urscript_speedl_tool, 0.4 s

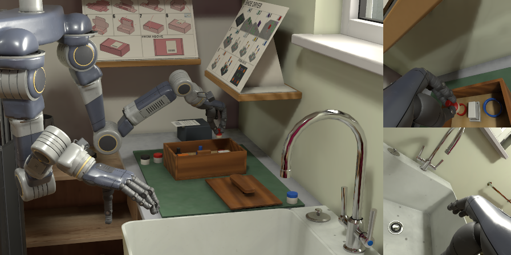R -133 566 1311, 34 94 -6, 93 -34 -14, 96, tips 15 -12 123, 21 106 124, 4 106 125, -13 107 122, -28 104 102. L 96 572 2042, 16 98 14, -74 21 -64, 3, tips 15 -37 124, 24 -53 126, 6 -56 125, -10 -42 56, -22 -42 51. Base. Camera 1557, 0 27 96, 100 -1 0

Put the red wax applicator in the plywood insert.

speedl(in_tool([0.001, 0.000, 0.000, 0.00, 0.00, 0.00]), a=5) # right
rq_move(0) # right
set_thumb([0.000, 0.000, 0.000]) # right
set_index([0.000, 0.000, 0.000]) # right
set_middle([0.000, 0.000, 0.000]) # right
set_ring([0.000, 0.000, 0.000]) # right
set_little([0.000, 0.000, 0.000]) # right
speedl(in_tool([-0.044, -0.068, 0.057, 0.00, 0.00, 0.00]), a=5) # left
rq_move(255) # left
set_thumb([0.000, 0.000, 0.000]) # left
set_index([0.000, 0.000, 0.000]) # left
set_middle([0.000, 0.000, 0.000]) # left
set_ring([0.000, 0.000, 0.000]) # left
set_little([0.000, 0.000, 0.000]) # left
set_base([0.000, 0.000, 0.000])
